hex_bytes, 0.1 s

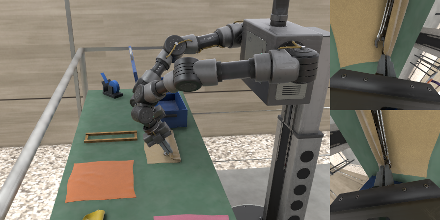R -7 743 1409, 51 84 18, -85 52 -5, 2. L 17 744 1220, 52 85 6, 85 -53 9, 2. Base. Camera 786, 0 41 91, 100 0 0

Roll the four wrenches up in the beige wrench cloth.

80381E7E97E9804802F3D7FD7E87EE8157FF7FFF66800800800
